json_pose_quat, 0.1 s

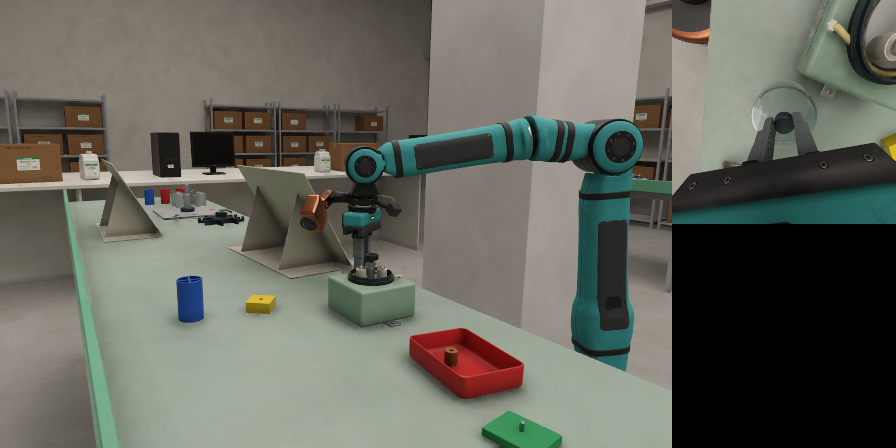R 604 -200 967, 0 0 -100, 76 65 0, 25. Camera 1079 773 1248, -38 -91 -17, -92 39 0
{"arm": {"position": [0.604, -0.200, 0.967], "rotation": [0.001, 0.420, 0.907, -0.002], "gripper": 0.025}}

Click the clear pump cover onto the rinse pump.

{"arm": {"position": [0.604, -0.200, 0.971], "rotation": [0.000, 0.414, 0.910, -0.002], "gripper": 0.000}}
